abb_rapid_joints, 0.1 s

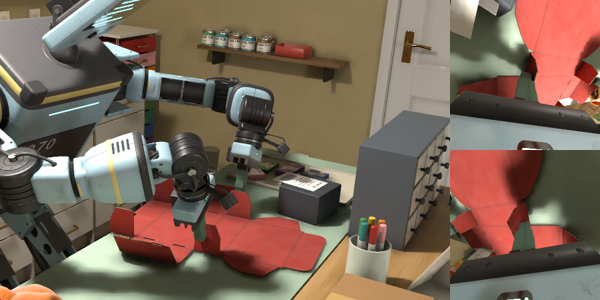R joints 113 24 -69 69 94 -90 32, 625 -101 49, -7 39 -92, 19 -90 -40, 0. L joints 116 40 -77 94 95 -76 64, 578 136 47, 8 -40 -92, 18 -90 40, 0. Torso joints 297. Base. Camera 1267 -1124 622, -48 82 -31, 85 52 6
T_ROB_R: MoveAbsJ [113.4,23.9,-68.6,68.8,94.3,-89.5,31.9], vmax, fine, tool0;
T_ROB_R: g_MoveTo 0.0;
T_ROB_L: MoveAbsJ [115.8,39.9,-77.3,93.9,94.7,-76.5,63.9], vmax, fine, tool0;
T_ROB_L: g_MoveTo 0.0;
Set_torso [296.9];
Set_base [0.0,0.0,0.0];

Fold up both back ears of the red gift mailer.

T_ROB_R: MoveAbsJ [113.3,21.5,-68.9,69.3,93.6,-88.7,34.5], vmax, fine, tool0;
T_ROB_L: MoveAbsJ [116.4,36.3,-78.3,92.0,94.0,-75.5,65.5], vmax, fine, tool0;
Set_torso [297.8];
Set_base [0.1,0.0,0.0];
